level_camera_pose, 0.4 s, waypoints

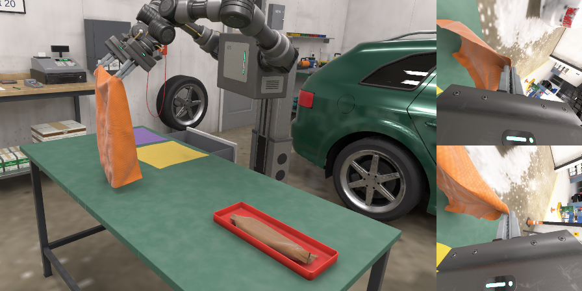R -462 146 1385, -67 63 -40, -66 -75 -9, 2. L -327 152 1175, -64 72 -27, -61 -69 -38, 3. Base. Camera 1389, 2 31 95, 100 -5 0
R384536596433563460434425491002 L418538544436572473439431462003 B500500500

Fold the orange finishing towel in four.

R388524592432561460443421477000 L418524535429563469444422470006
